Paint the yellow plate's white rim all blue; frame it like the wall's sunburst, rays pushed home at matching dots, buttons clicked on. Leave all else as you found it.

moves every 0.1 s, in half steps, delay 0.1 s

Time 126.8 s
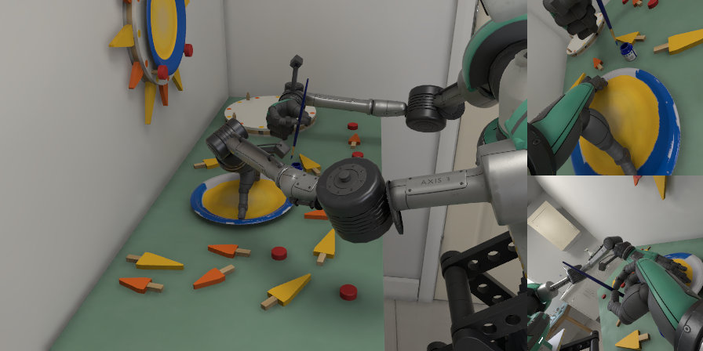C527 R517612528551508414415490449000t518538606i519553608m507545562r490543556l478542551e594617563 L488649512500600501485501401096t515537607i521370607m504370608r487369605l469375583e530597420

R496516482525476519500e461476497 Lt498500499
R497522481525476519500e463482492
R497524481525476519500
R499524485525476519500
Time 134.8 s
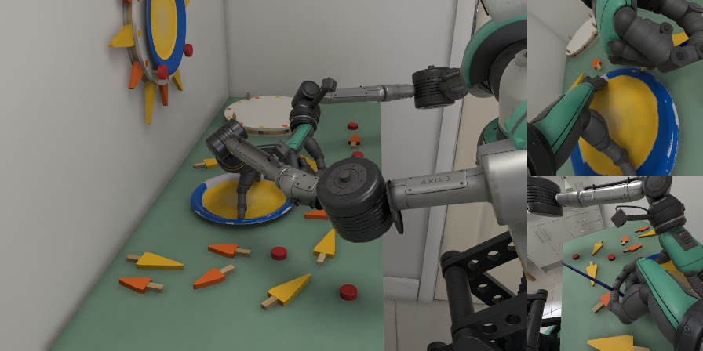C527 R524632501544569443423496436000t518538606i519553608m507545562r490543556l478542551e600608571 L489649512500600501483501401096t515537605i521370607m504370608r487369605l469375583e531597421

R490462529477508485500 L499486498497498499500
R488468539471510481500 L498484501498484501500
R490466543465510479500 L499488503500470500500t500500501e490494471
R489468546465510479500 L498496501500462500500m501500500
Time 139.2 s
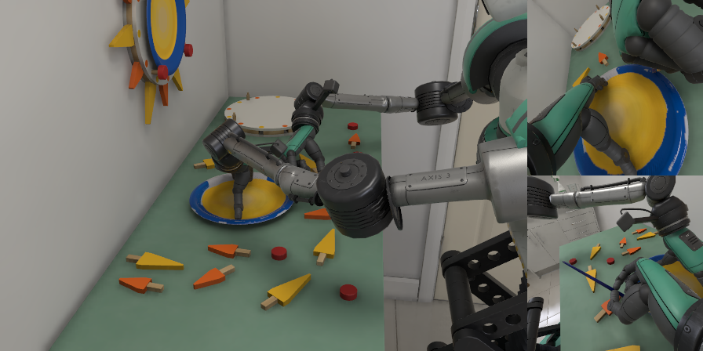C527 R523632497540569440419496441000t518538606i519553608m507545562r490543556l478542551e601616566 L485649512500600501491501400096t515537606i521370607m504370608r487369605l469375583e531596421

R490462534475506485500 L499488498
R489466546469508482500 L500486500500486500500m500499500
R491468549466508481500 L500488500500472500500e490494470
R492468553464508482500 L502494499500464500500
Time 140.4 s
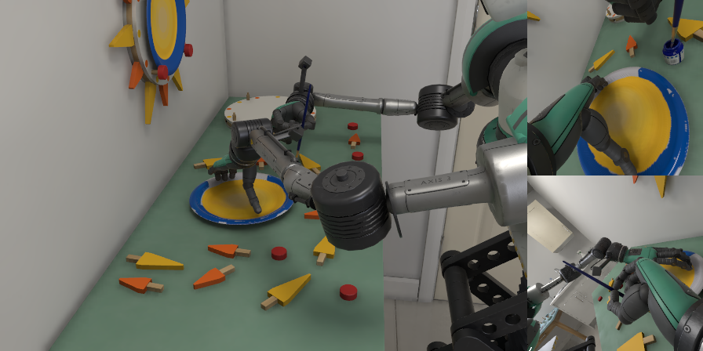C527 R518612525542505409410493458000t518538606i519553608m507545562r490543556l478542551e602618565 L485647512500600500543500410096t515536606i521370607m504370609r487369605l469375583e528594412

R499498530482502491500 L502524499e501504502
R498498514 L502520499
hold
R500500500500500500500
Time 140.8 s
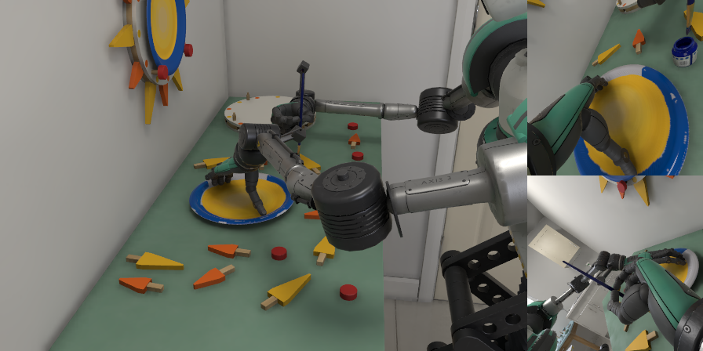C527 R518611531539490409408493461000t518538606i519553608m507545562r490543556l478542551e602619564 L485649512499600501551501414096t515536606i521370607m504370608r487369605l469375583e528594412

hold
hold
hold
R496510500 L502508499499516498500m501500501
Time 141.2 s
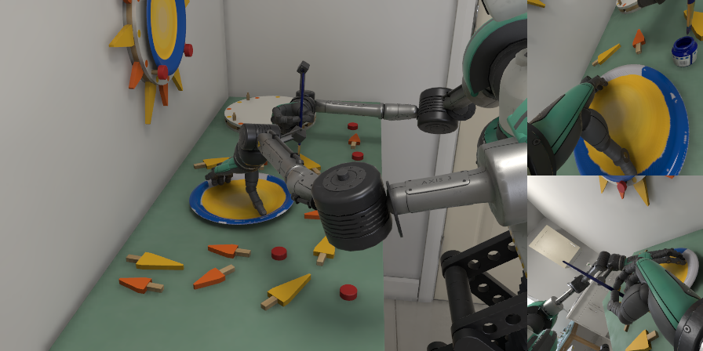C527 R518611531539490409408493461000t518538606i519553608m507545562r490543556l478542551e602619564 L485649512499600501551501414096t515536606i521370607m504370608r487369605l469375583e528594412

R496520500503500501500 L503508496499530498500
R496532502 L503510496499540498500t499500500
R497538504e494504496 L505510496499540498500
R497542504e493504495 L505510497499540498500
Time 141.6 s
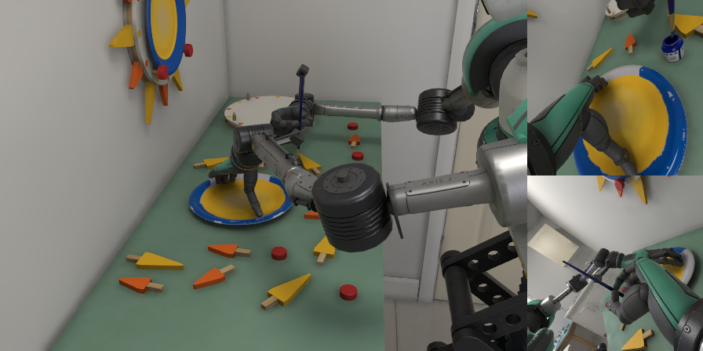C527 R518614531539491408408493461000t518538606i519553608m507545562r490543556l478542551e601620563 L486649512499600501537501407096t516536606i521370607m503370608r487369605l469375583e528595412

R497538504 L505510496499540498500m502500501
R498524501501500502500 L505510496497542499500t498500500
R498510501 L505510496497542499500
L505510496497542499500
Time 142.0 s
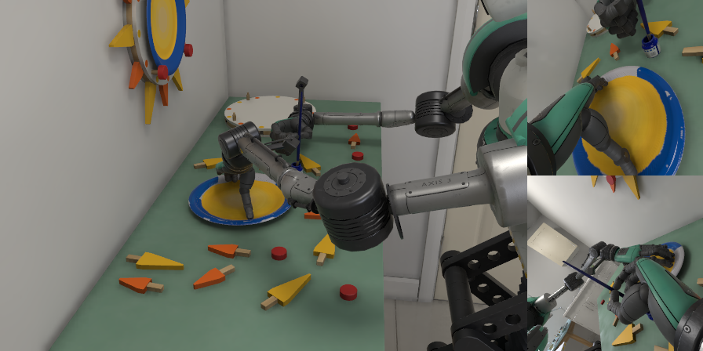C527 R517621532539491408408493461000t518538606i519553608m507545562r490543556l478542551e600621562 L486649512499600501512501401096t516537606i521370607m503369608r487369605l469375583e529596414

R500496500 L505510496497540499500
R501474497 L505510497499528498500m503501501
R500452496
R499444494504498503500
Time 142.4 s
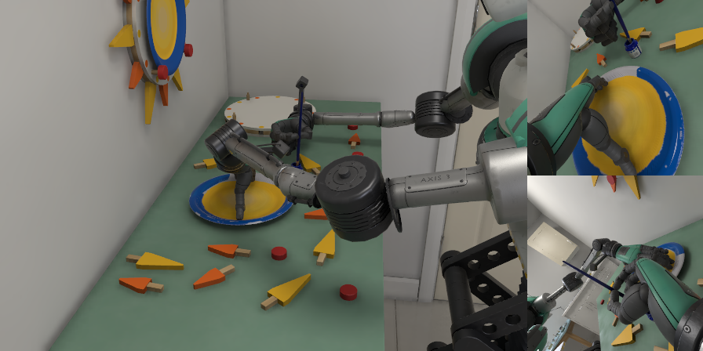C527 R517620532539492408408493461000t518538606i519553608m507545562r490543556l478542551e600621562 L487649511499600501489501401096t515536606i521370607m503369608r487369605l469375583e530596420

R499452489507494505500 L501510497497502499500
R495472485514488511500
R494492478520480517500
R493506477524476522500
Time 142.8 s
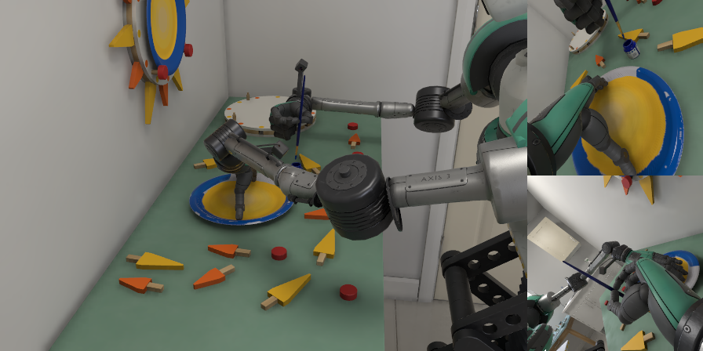C527 R518611530543498410410491457000t518538606i519553608m507545562r490543556l478542551e599618564 L487649511500600501487501401096t514537606i521370607m505369608r487369605l469375583e530596420

R495512476525476523500
R496516478526476521500 Lt500499501m500500502
R495520476528474520500
R496524478529474519500 Lm499501502
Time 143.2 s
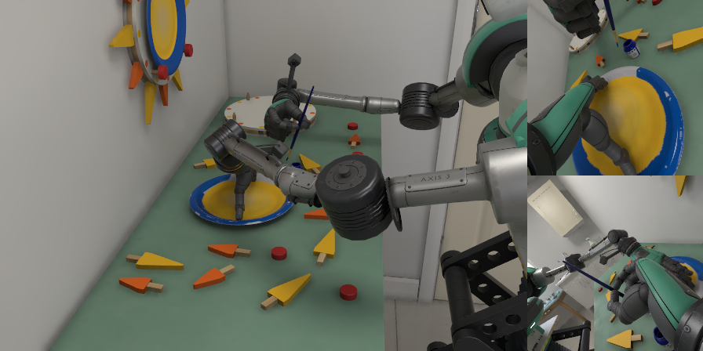C527 R517614525556520420420487441000t518538606i519553608m507545562r490543556l478542551e590615562 L487649511500600501487501401096t515537606i521370607m506369608r487369605l469375583e530596420

R498528479528474520500 L502510499
R499530480527476523500
R500532482527476523500 Lm499501501
R500534487527476523500 Lm499501501
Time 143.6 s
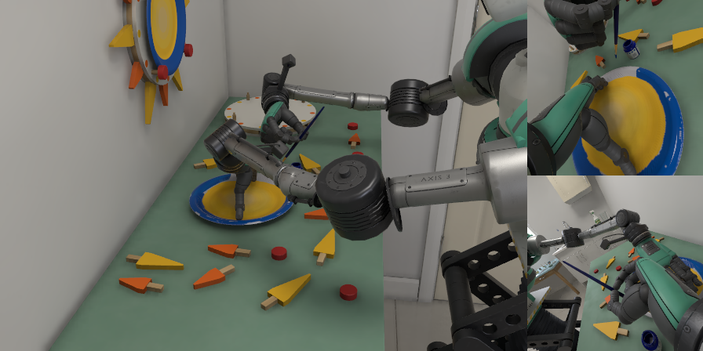C527 R517620521564543436434489426000t518538606i519553608m507545562r490543556l478542551e582613560 L487649511500600501487501401096t515536606i521370607m505369608r487369605l469375583e530596420

R501536488525476523500
R501534493521476525500 Lm498501501
R501532493518478523500
R500522496512484516500
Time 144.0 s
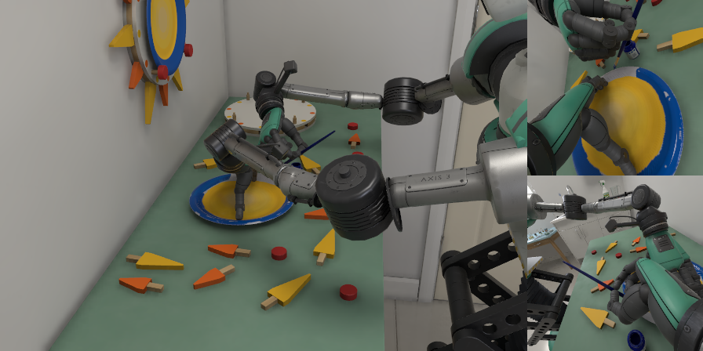C527 R517628520565563456449493415000t518538606i519553608m507545562r490543556l478542551e579611558 L487649511500600501487501401096t515536606i521370607m505370608r487369605l469375583e530596420

R501516497510490511500 Lt501500501
hold
hold
hold
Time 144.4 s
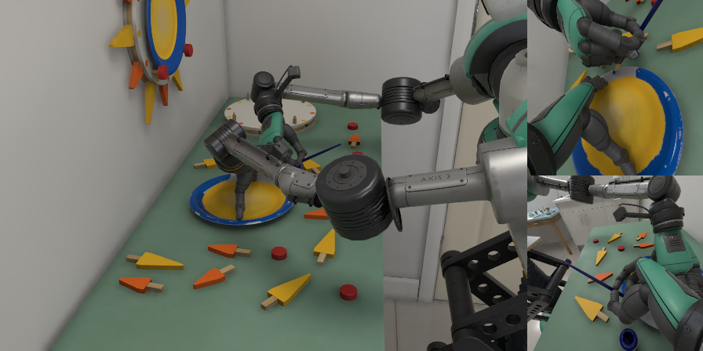C527 R518632519562571466456496410000t518538606i519553608m507545562r490543556l478542551e578611558 L487649511500600501487501401096t515537606i521370607m504370608r487369605l469375583e530596420

R495506504498496501500 Lt500499500
R495512509497492499500
R495516507e488490499
R498514501500500500500e502490508 Lt501499500
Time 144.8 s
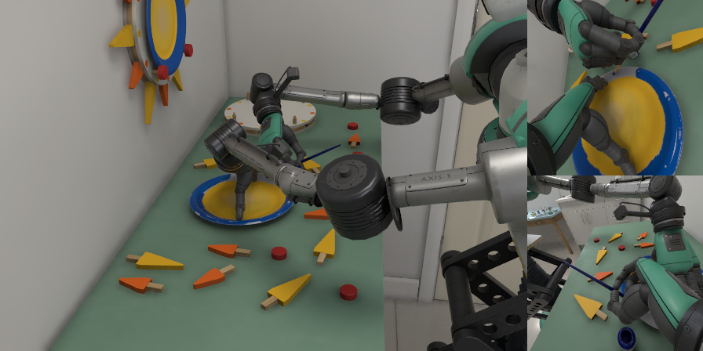C527 R517633520563571467458495409000t518538606i519553608m507545562r490543556l478542551e577610557 L487649511500600501487501401096t515536606i521370607m504370608r487369605l469375583e530596420

R509508482501516502500e534500528
R523504460500530500500e565514537 Lm499501501
R527502442500540500500
R522498436500542500500 Lt501500501
